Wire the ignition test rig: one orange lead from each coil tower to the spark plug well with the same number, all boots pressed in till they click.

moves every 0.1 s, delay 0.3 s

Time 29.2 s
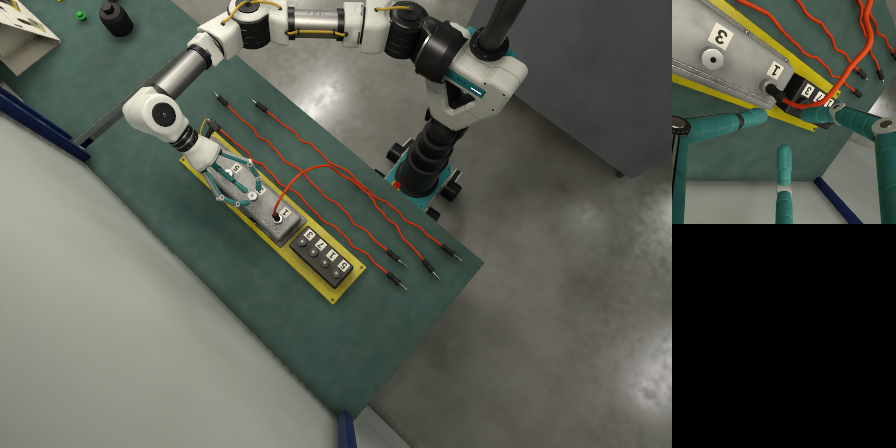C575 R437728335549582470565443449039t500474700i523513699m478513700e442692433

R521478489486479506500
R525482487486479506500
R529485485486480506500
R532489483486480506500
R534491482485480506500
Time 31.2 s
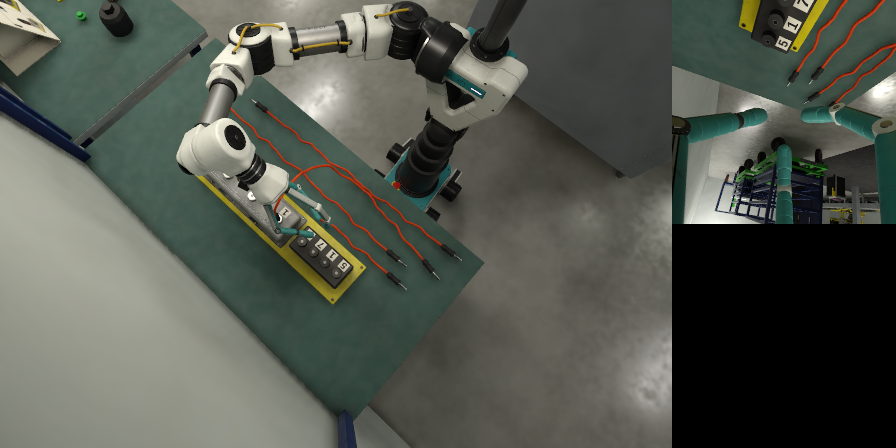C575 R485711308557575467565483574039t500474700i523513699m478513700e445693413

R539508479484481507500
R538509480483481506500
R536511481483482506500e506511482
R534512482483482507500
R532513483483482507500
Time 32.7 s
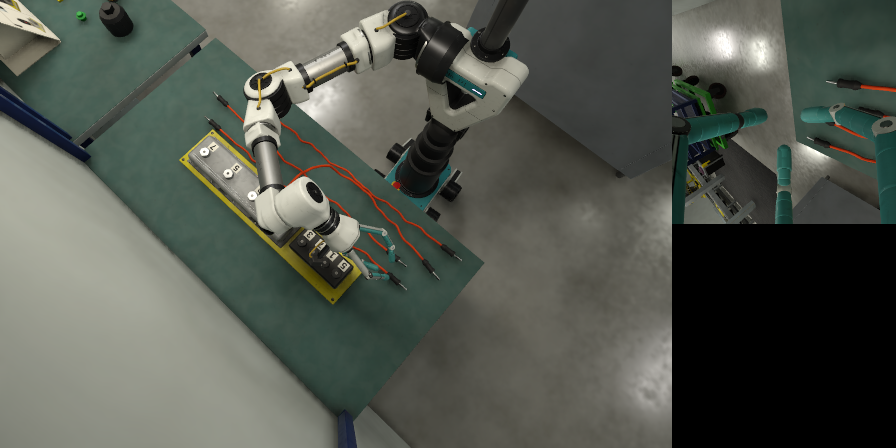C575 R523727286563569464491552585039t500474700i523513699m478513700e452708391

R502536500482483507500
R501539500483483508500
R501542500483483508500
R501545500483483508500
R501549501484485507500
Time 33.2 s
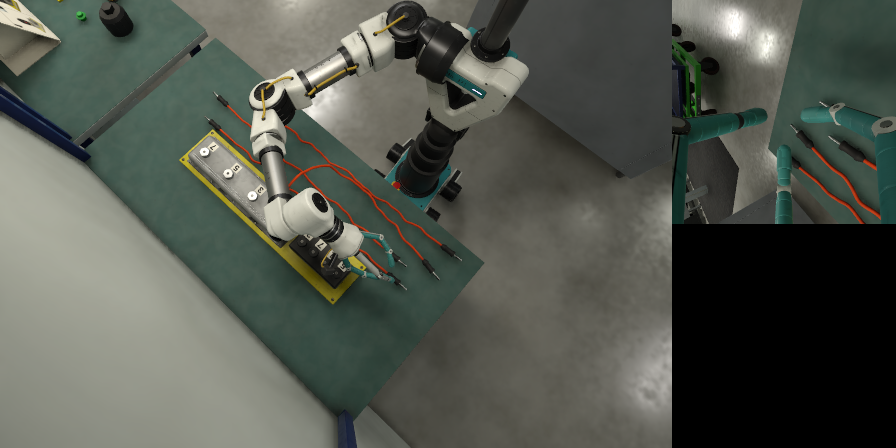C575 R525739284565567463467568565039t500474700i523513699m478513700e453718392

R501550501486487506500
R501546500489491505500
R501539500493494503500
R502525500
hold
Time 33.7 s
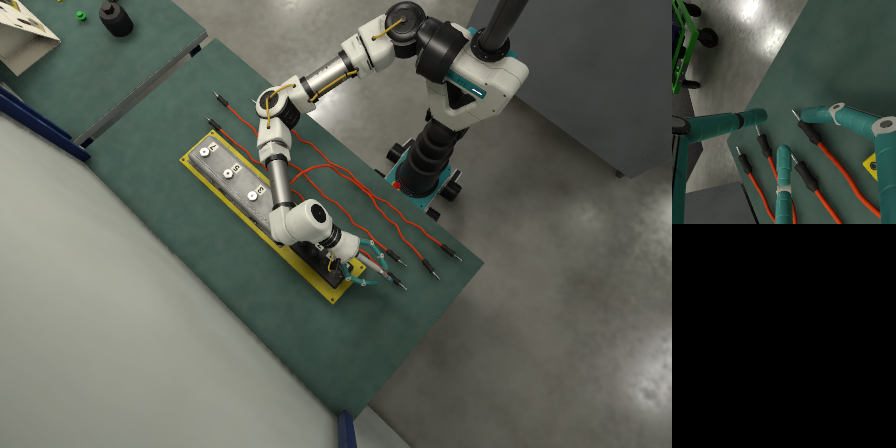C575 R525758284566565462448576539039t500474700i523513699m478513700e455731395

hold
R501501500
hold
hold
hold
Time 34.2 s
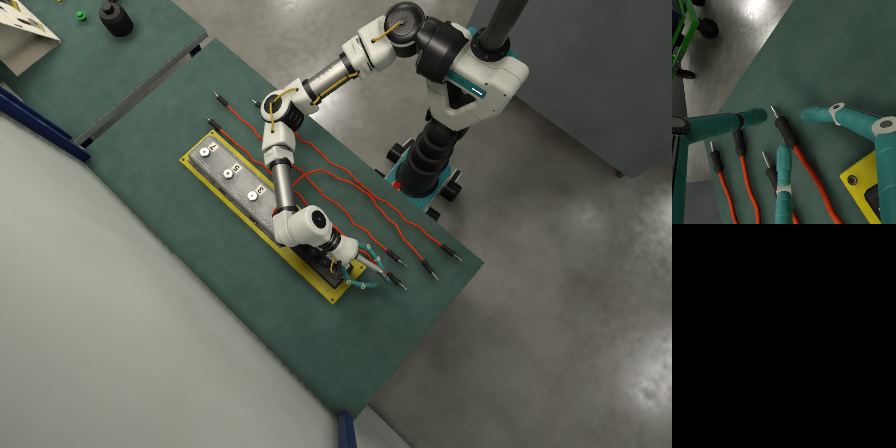C575 R526768284567564462444577531039t500474700i523513699m478513700e457736397

hold
R500499500
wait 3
R509503501500499501500t500502500i498499500m502499500
R518506501t500504499i496498499m505497499
R527512502t500508498i490495498m510494497
R530516502t500501500i499500500m501499500
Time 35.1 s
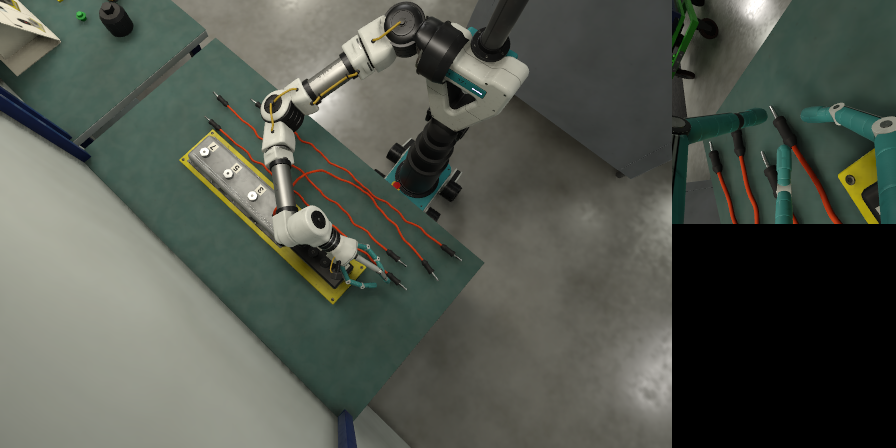C575 R525768284567564462444577532039t500474700i523513699m478513700e457736397

R527520503t500498501m497502501
R521522502t500499501i501501501m497501501
R514520502500499500500t500503499i496497499m505497499
R509517501t500502500i499499500m502499500
R505513501m499501500
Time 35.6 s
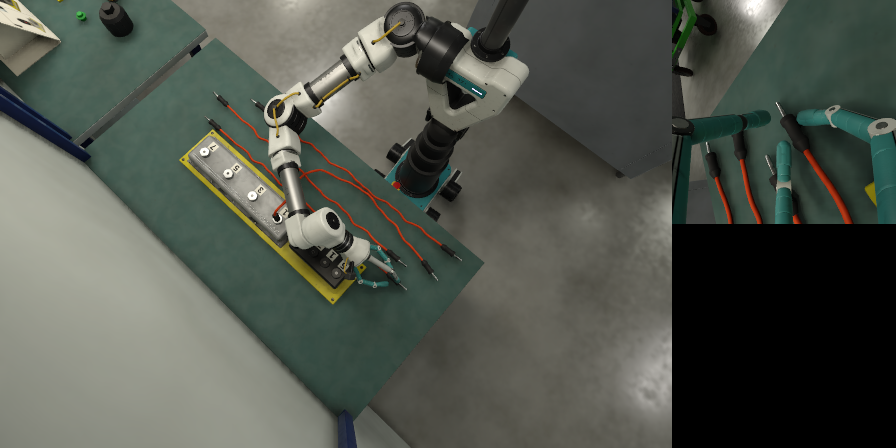C575 R534774285567565463443576531031t500478699i519511699m482511699e459739396

R503509500t500503499i496498499m503498499
R502506500t500508498i490495497m510495497
Rt500509498i489494497m512494497
Ri490496497m510496497
Rt500505499
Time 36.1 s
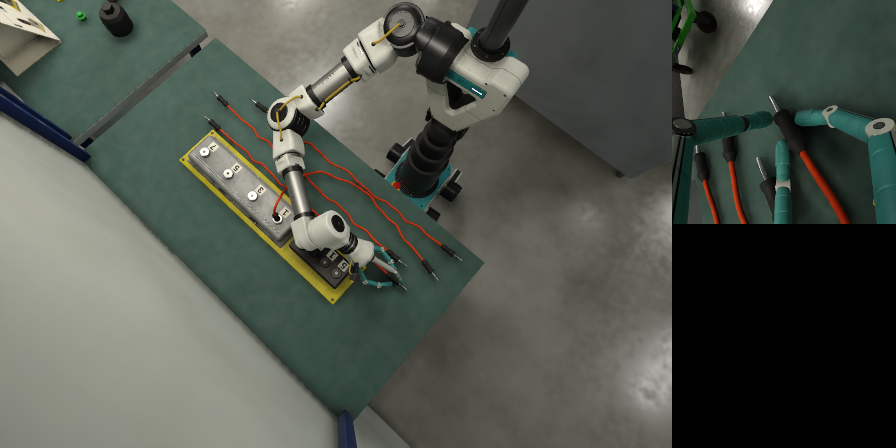C575 R537780285567564463443576531022t500482698i515508698m485508698e461743396

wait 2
R501500500
R501499500
R501498500
hold
R502497500
R502497500
R502494500i490496497
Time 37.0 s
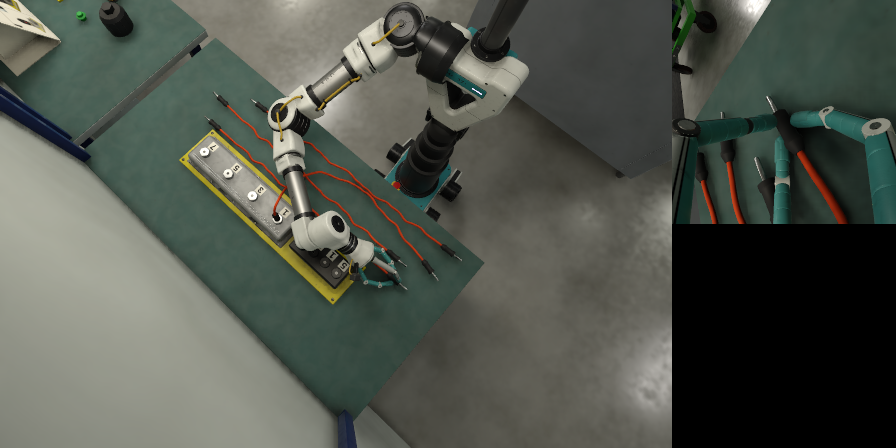C575 R537780285567564463443577531016t500486698i514506698m487506698e461743396

R501491500m510497497
R501485500e495490499
R501481501e495488498
R501484501
hold
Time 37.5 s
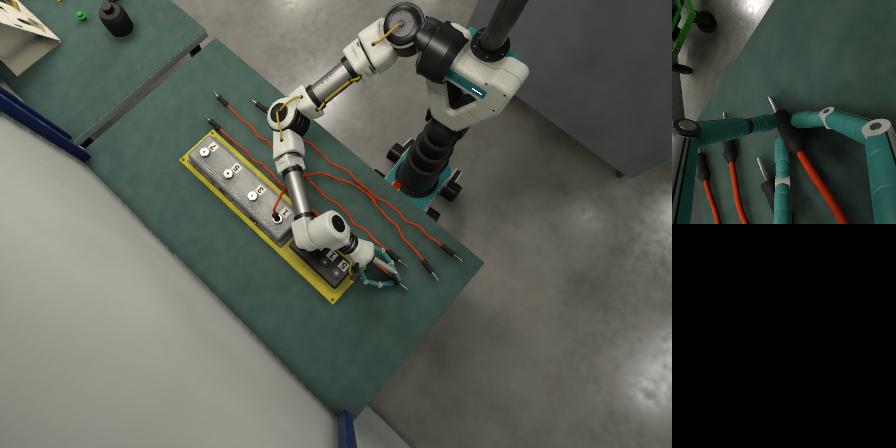C575 R537779285567565463443576531016t500486698i514507698m487506698e461742395

hold
hold
Rm510497497
R502499500
Ri489496497
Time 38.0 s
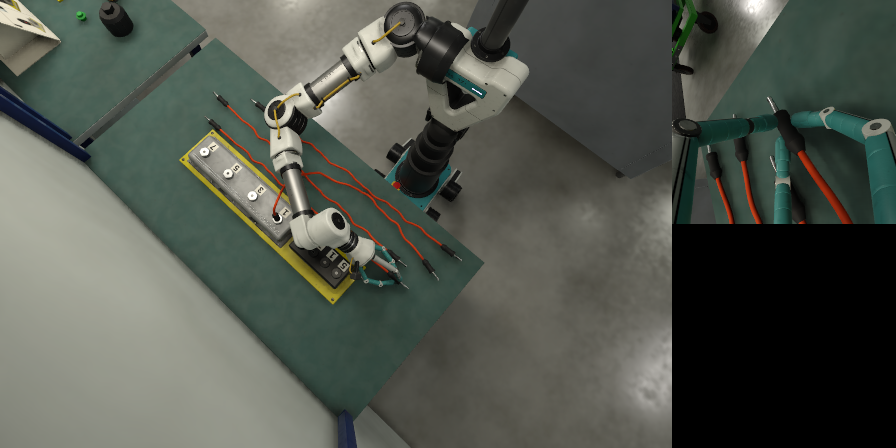C575 R537774285567565463443576531016t500486698i514507698m487506698e459739395

hold
hold
R502499500
Ri489495496
Rm510497497
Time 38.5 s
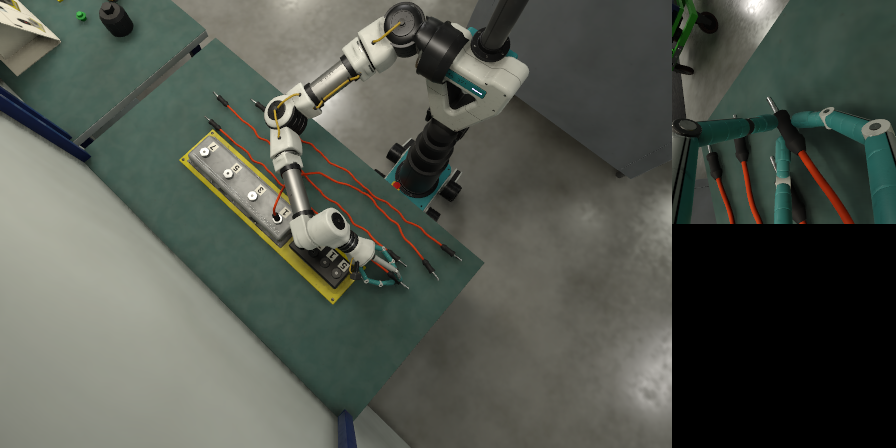C575 R537774285567565463443576531016t500486698i514507698m487506698e459739395

R502499500
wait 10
Rm510498497
hold
hold
Rm510497497
hold
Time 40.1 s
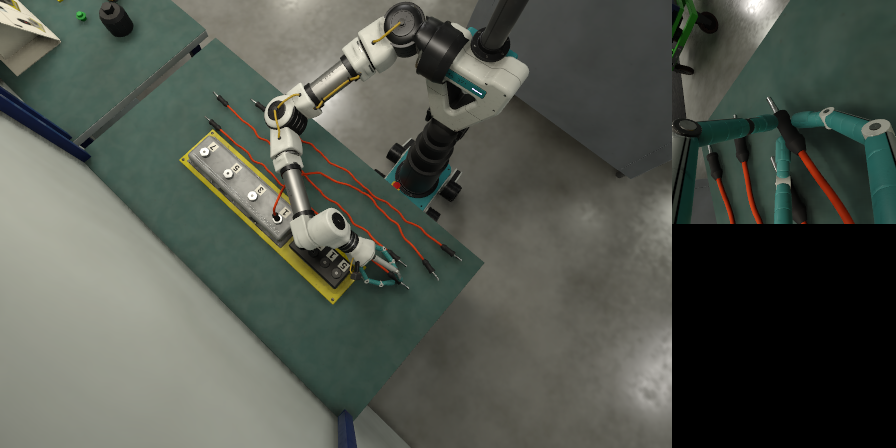C575 R537774285567564463443576531016t500486698i514507698m487507698e459739395

hold
R503493501501499504500i488495496
R503487502501499508500t500509497i481491493m517493494
R503478503502498513500t500516494i473486488m526488489
R501472506503498516500i472486487m526488488
R497468508504497520500i472486487
R492465511505497522500i471486487m526489489
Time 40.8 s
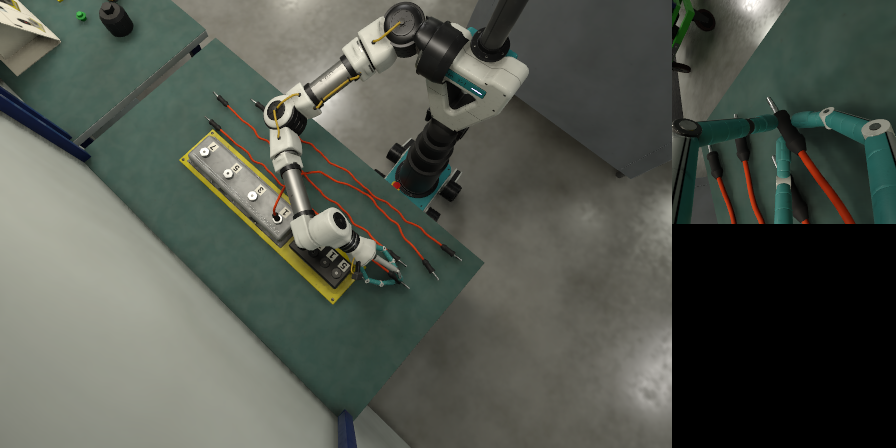C575 R537773285565567464441575531016t500487698i514507698m488507698e459737394

R487465513506497524500
R483466515506497525500m526490489
R478468517507496525500
R474471519507496525500
R469473520507496525500
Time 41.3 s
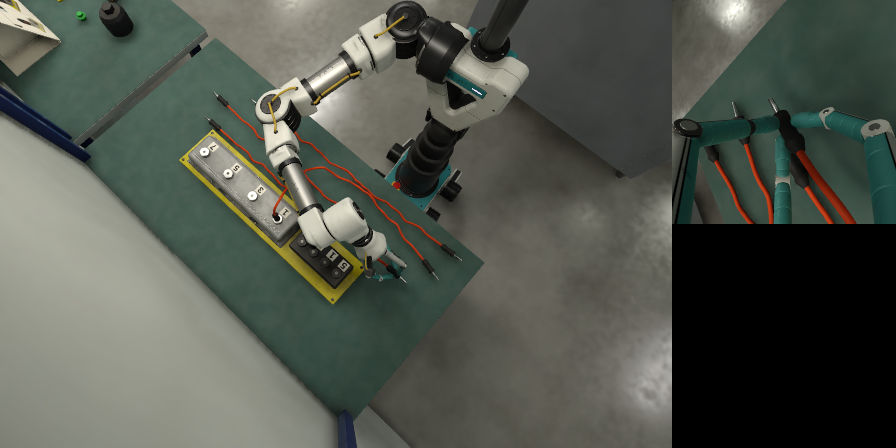C575 R534762289547583470423555532013t500488697i513507698m488505698e457719386

R465476522507496525500
R462477523508496525500
R458479524509495524500
R456481525509495524500
R455482525509495524500i471486486m526491489
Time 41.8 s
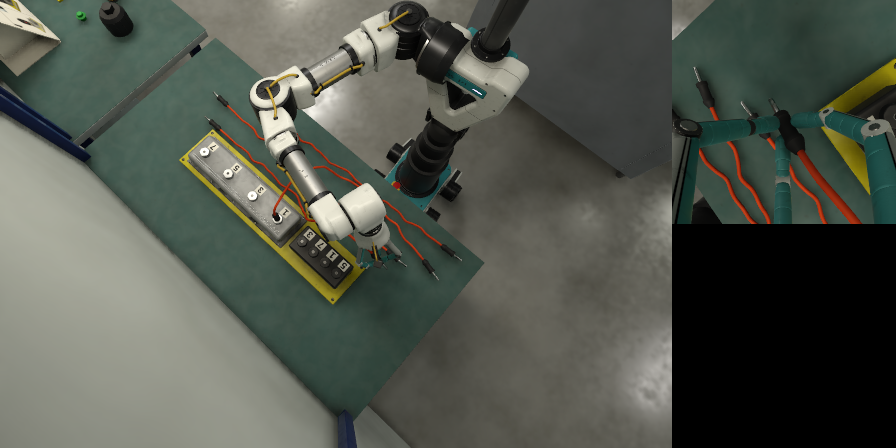C575 R521752297518596479408523530013t500488697i513507698m489505697e457699382

R454484525509496524500e501466508
R454484523510496524500
R453486520510496524500e508450509
R453488517510496524500e511450507
R455491511510496523500m527492489e515452503
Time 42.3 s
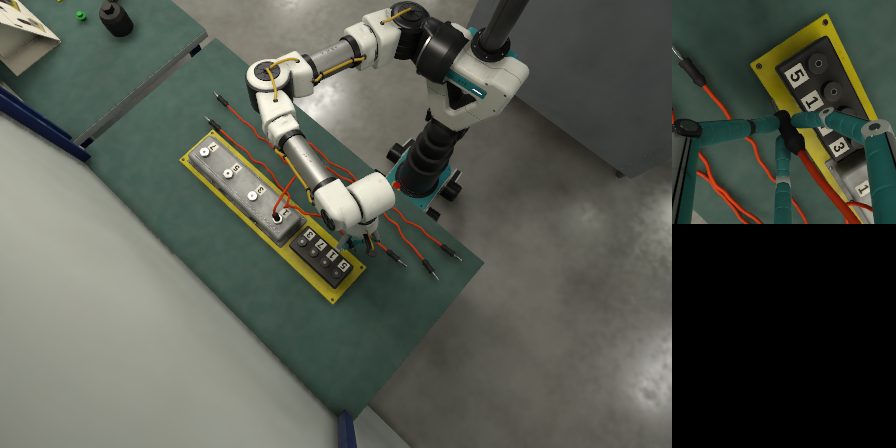C575 R501745307486599491404489525013t500488697i513507698m489505697e457685384

R458495504510497521500e516466496
R465505493509497518500
R472515485507498514500
R482521484505498510500
R490523489
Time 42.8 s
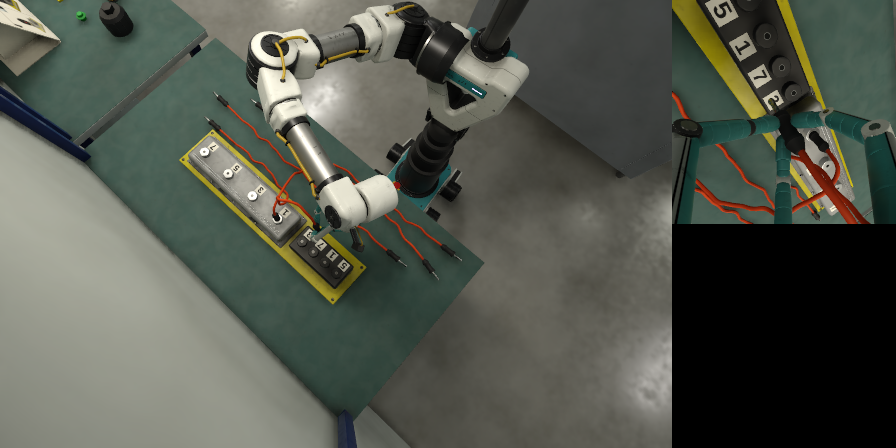C575 R480741314456590502411457516013t500489697i513507698m489506697e462668385

R496516494
R499508498500500502500
hold
hold
Rt501513495i470486485m527492489
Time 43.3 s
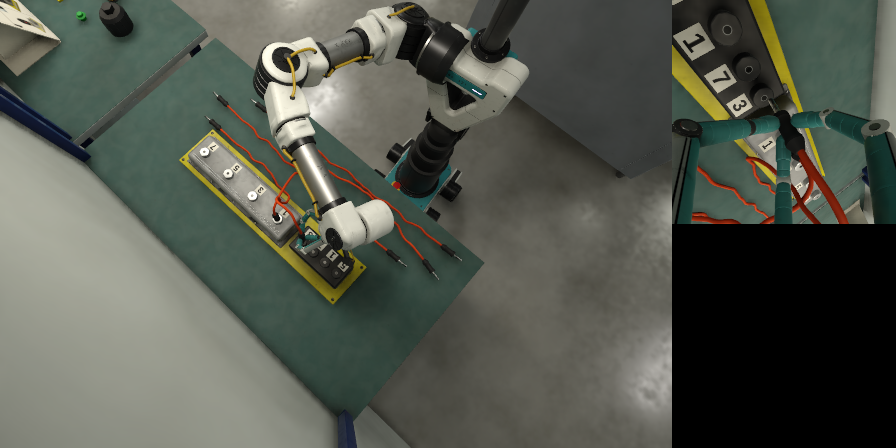C575 R471748310445583507418444510013t500489697i513507698m489506697e466669379

hold
hold
Ri471487486m527493489
hold
hold
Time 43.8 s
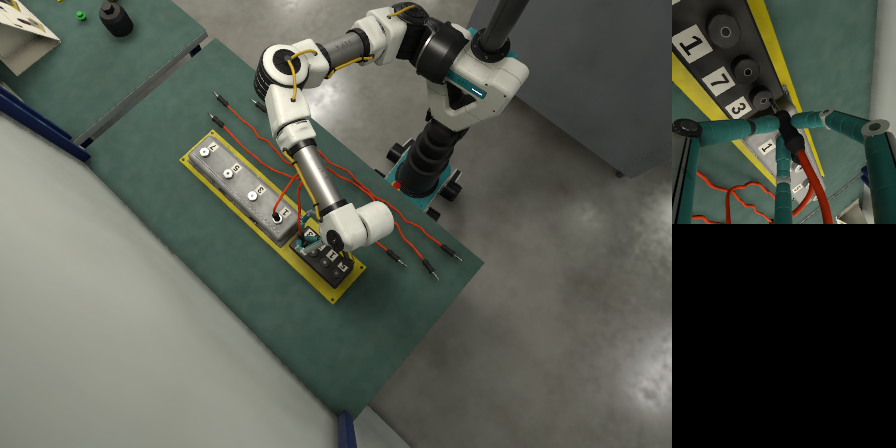C575 R471749310444583507418444510013t500489697i513507698m489506697e466669378

Rt501512496
Rt501512496
Rt501512496
Rt501512496i471486486
Rt501512496
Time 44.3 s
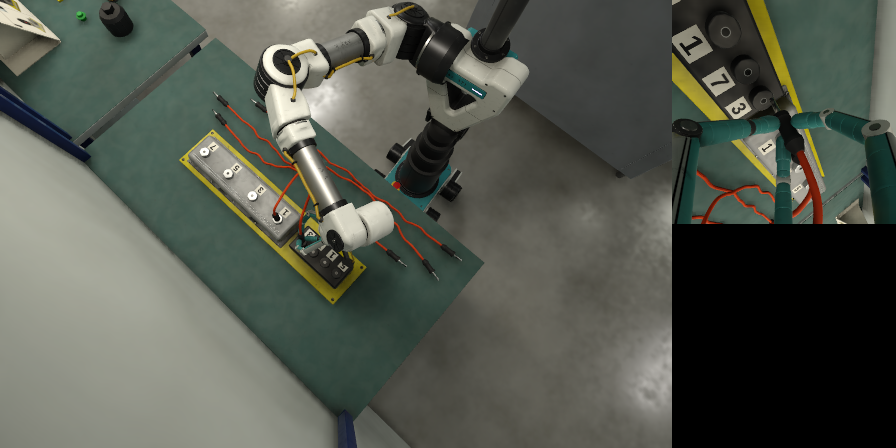C575 R471749310444583507418444511013t500489697i513507698m489506698e466669378

Rt501512496
R501500500502500499500t501512496
R500501500505500499500t501512496
R500502500508500498500t501512496
R499502500510500498500t501512496e507501491
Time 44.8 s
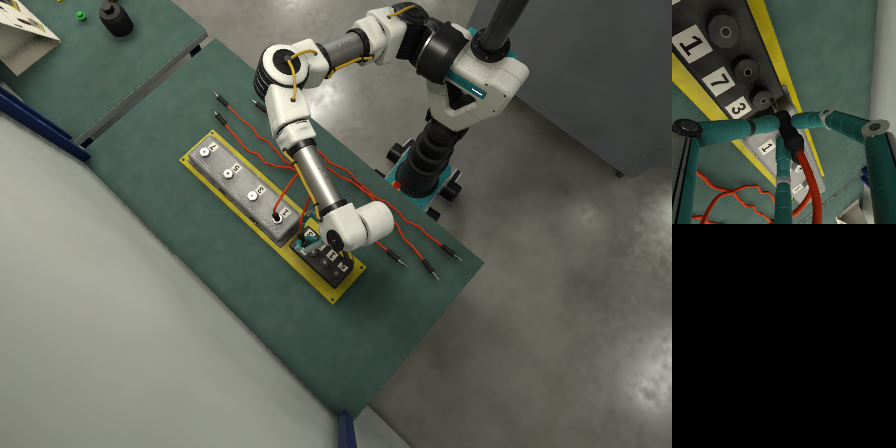C575 R471749310444583507418444511013t500488697i513507698m489506698e466669378

R499502500510500497500t501512496m527494489e510499488
R499502500511500498500t501512496e512495489
R499503499509500498500t501512496
R500504499t501512496
R500505500t501512496
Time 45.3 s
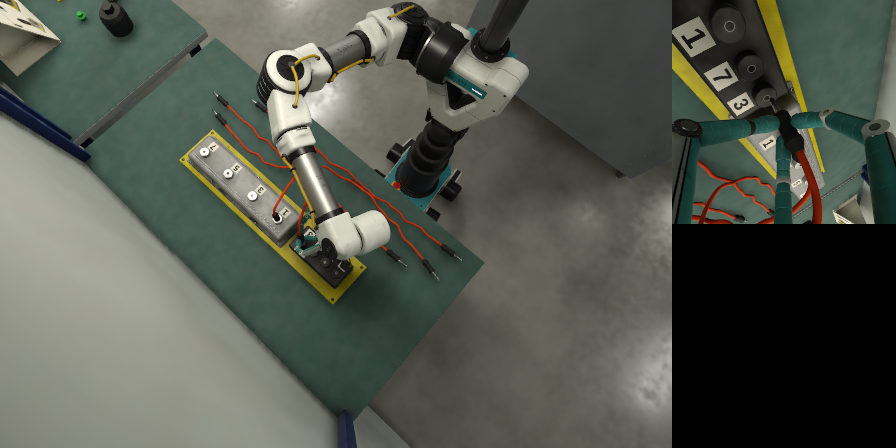C575 R470750310446583515417445505013t500488697i513507698m489506698e468669375

R501506501t501511496
R501507501t501511496
R502509500t501511496
R502511500t501511496
R502512500t501511496
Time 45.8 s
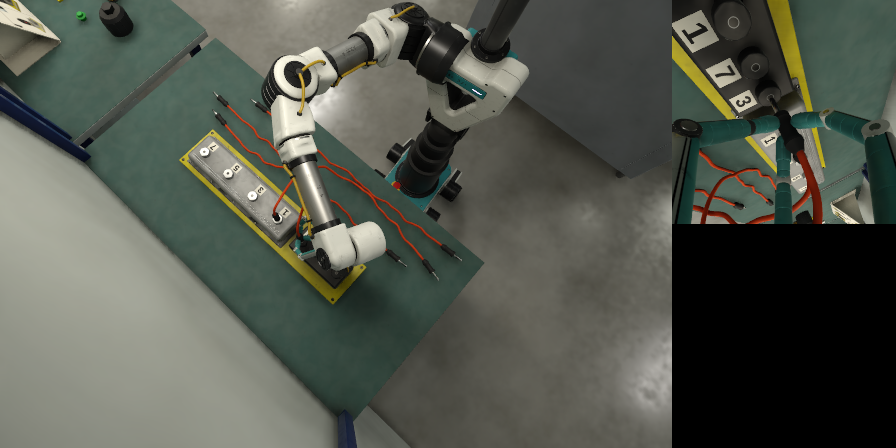C575 R470752310448582522416446501013t500488697i513507698m489506697e471669372

R501513500t501511496
R501515500t501511496
R500517500t501511497m528494489
R500518500t501510497i471486486
R500520501t501509497m528492489
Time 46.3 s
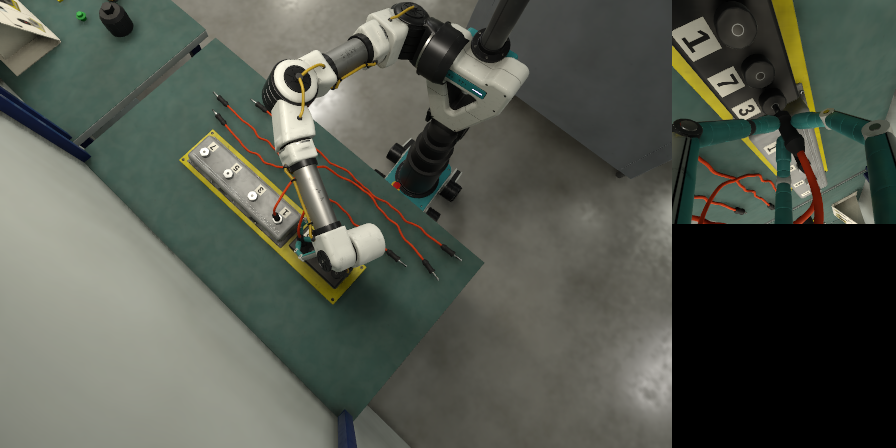C575 R470756310448582522416446501013t500489697i513507698m489506697e471672372

R498522501t501508497m529491488
R499519500t501508497
Rt500513495i476483490m525484489
Ri476482490
R497513501t500510496
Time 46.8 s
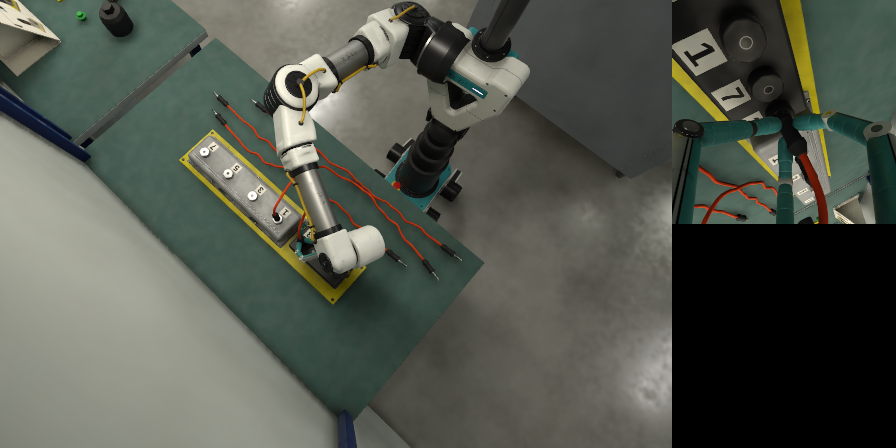C575 R470761310447582522416446501013t500491696i512510697m488509697e471675370

hold
hold
R499504501500500499500
R501497501500500500500t500507498i482485493m519487492
R502496501t500503499i494495498m507496498
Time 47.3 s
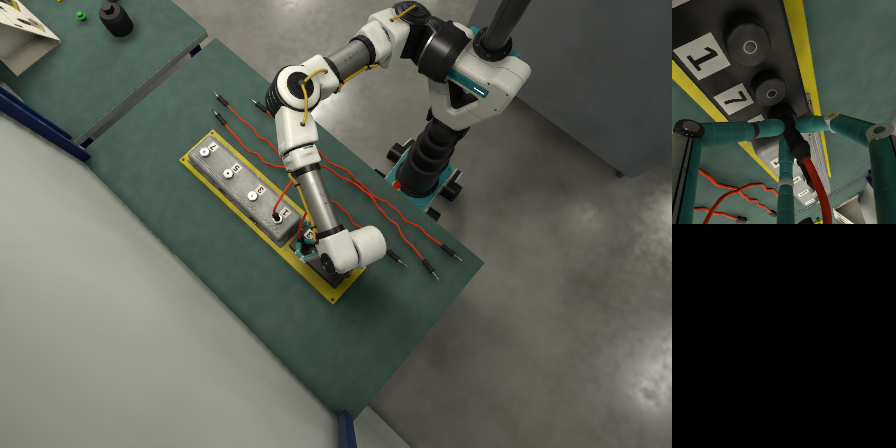C575 R471762310447582522416445501013t500494694i512512697m488510698e471675370

Rt500501499i500501500m500501500
Rt500500499i500502500m499502500
Rt500499500i501502500m499502500
Rt500498500i501501500m498502500
Rt500492501i505502500m495503500
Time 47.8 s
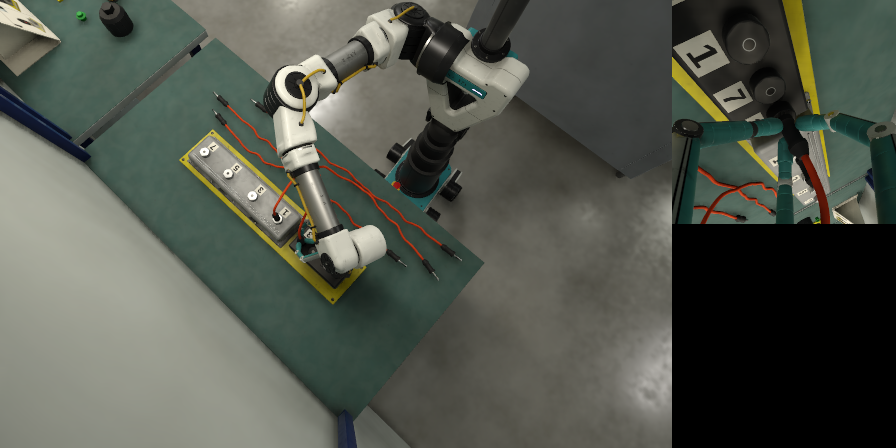C575 R471761310447582521416445500016t500492695i513513697m487509698e471674370

Rt500486503i509503501m492504501
Rt500486504i509501502m492503501
Rt500490503i505499502
R502497500t500496502i501497501m499499501
R507491498499500500500t500502500i497497499m504497499
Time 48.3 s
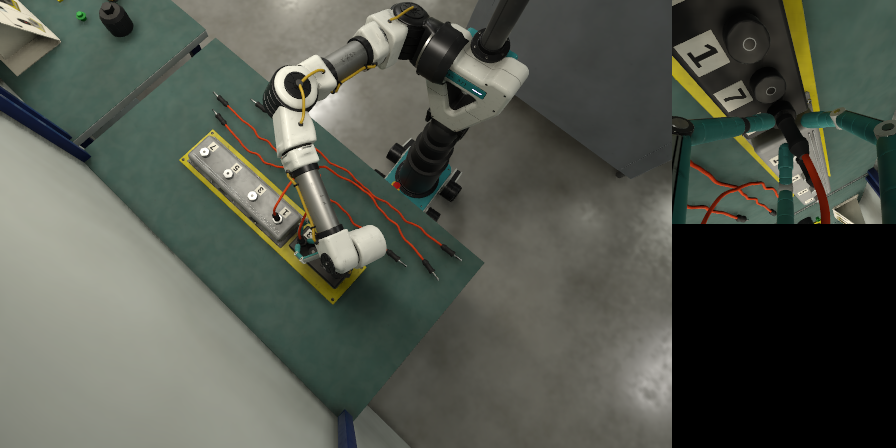C575 R471761310447582522416446501034t500480697i521516698m480514699e471674370

R513482496499500499500t500511497i488493496m513491496
R523473494497501497500t500499500i499500500m500499500
R530466492494503494500t500496501
R537464492490504490500m493505503
R539466494487506487500m497502501
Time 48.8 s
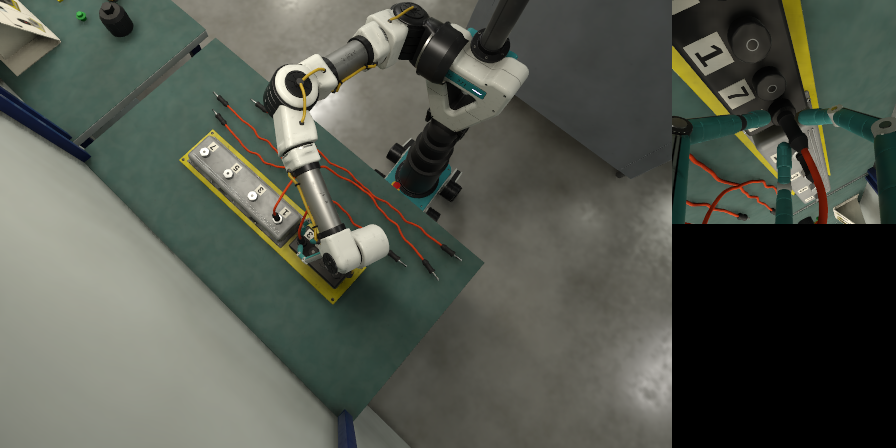C575 R473758309447582521416446501025t500481697i517510697m485509697e471673370

R538472496485507484500
R536478498485508482500
R533484499485508482500e481502522
R530488500486508481500e479504525
R528492501486508481500e478509525
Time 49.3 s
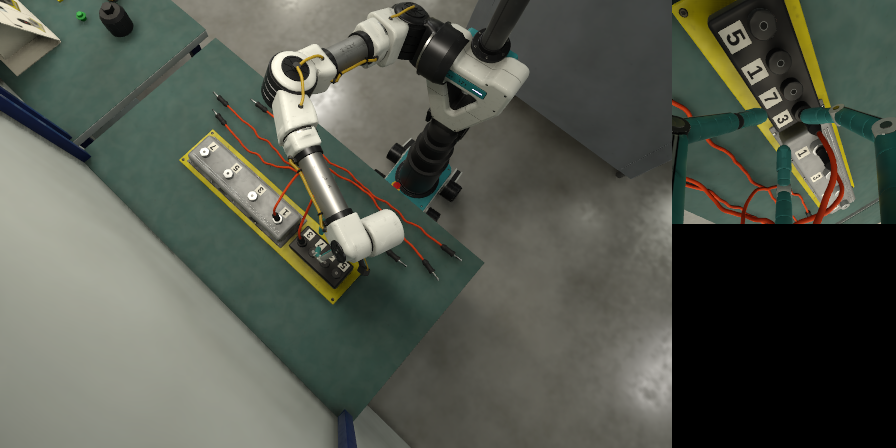C575 R488746306462592510409461514038t500474699i522513699m478513700e471668374

R527494501486508480500
R526497502487508480500
R525498502487509480500
R524500503488509480500
R523502502488509479500
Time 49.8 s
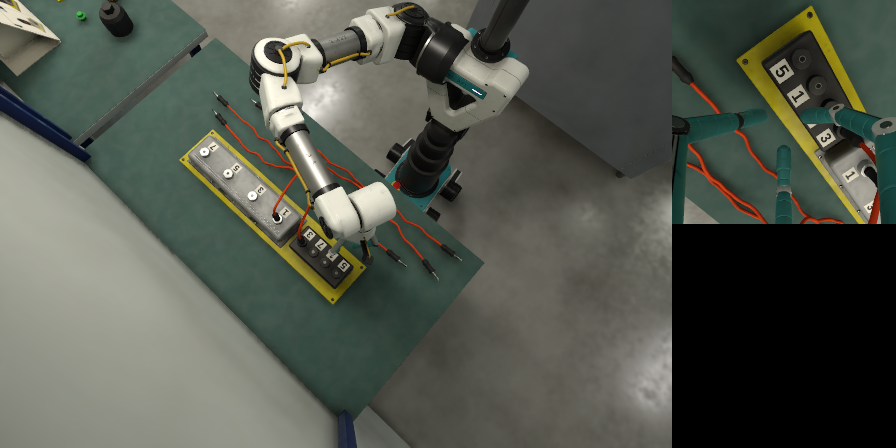C575 R501743305487599494405490530038t500474699i522513699m478513700e463670383

R522504502488508479500
R522507502489508478500
R522510503490508478500
R521513503490508478500
R520517502490507478500
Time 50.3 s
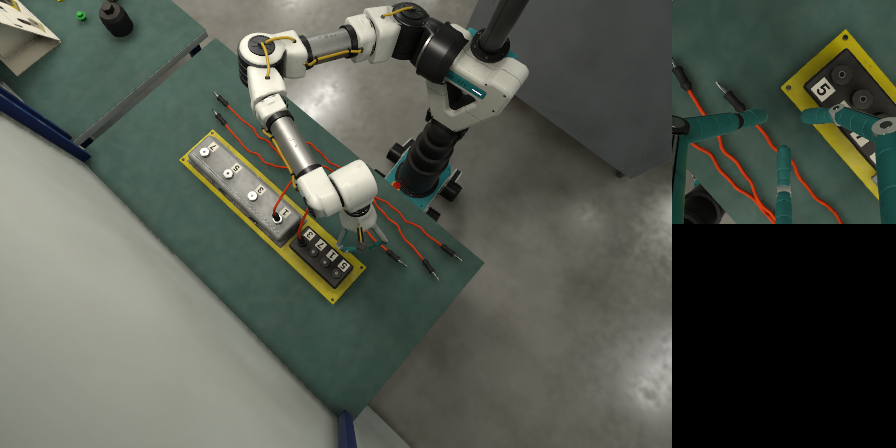C575 R511744304513596477411522540038t500474699i522513699m478513700e454679394

R519521502490507478500e485543534
R517527502491507477500e488545534
R515532502492507477500
R512538502493506479500
R510541502493505481500
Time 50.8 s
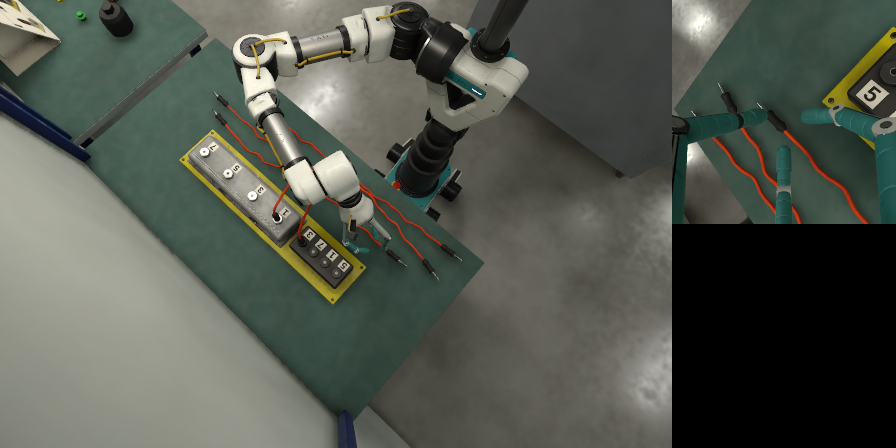C575 R521750304538585462427552543039t500474699i522513699m477513700e447693405

R507540501494504484500
R504536501496503487500
R502525501
R502514501499501496500
hold
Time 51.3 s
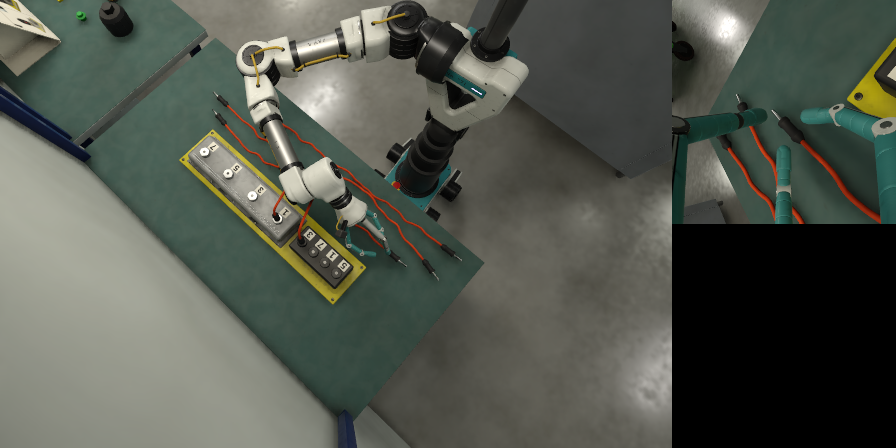C575 R526764304555568452447573542039t500474699i522513699m477513700e444712417

R502500500
hold
hold
hold
hold
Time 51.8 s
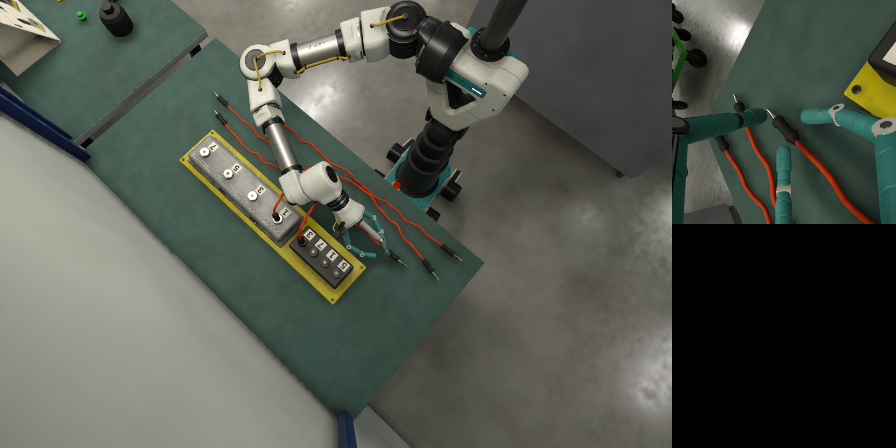C575 R526768304558564450452577542039t500474699i522513699m477513700e445719420

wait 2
R509501499t500501500i499499500m503498499
R518505498t500506499i494496499m508495498
R526511496t500501500i500499500m502499500
R529516496t500505499i494497499m506497499
R526520497t500498501i502501501m497502501
R521521498t500501501i499500501m500500501e504507489
R514520499t500501500i499499500m502499500
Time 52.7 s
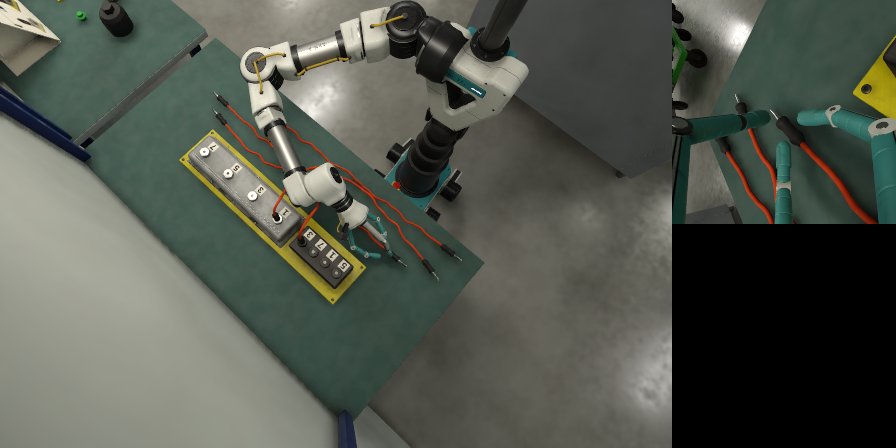C575 R530770303558564450452577542029t500478699i518511699m483510698e445719417

R509517499t500507498i492495498m509495498
R505513499t500504500i497498500m503498500
R503509500t500502500i498499500m502499500
R502506500500500501500t500504499i494498498m506498498
R502505500t500507497i490496496m510496496
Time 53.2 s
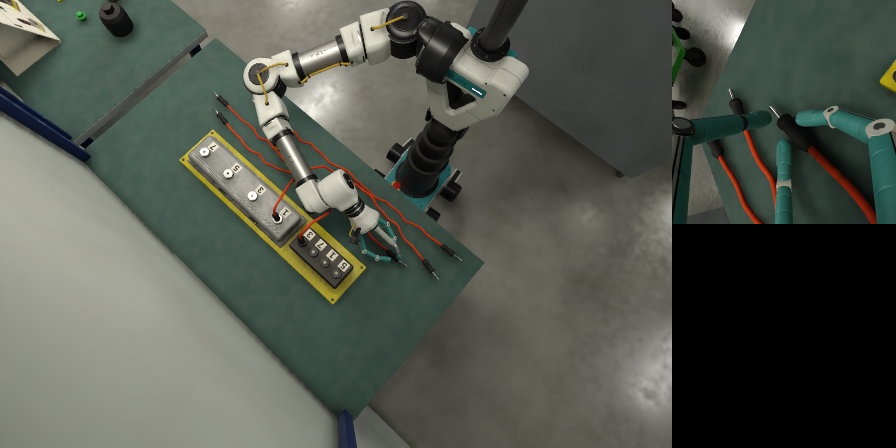C575 R537778302558564450452577542023t500481699i516509699m486508699e447722413

Rt500506498i490496497m509496497
hold
Rt500504500i490497498m509497498
Rt500505499i489497497m510497497
R502500500
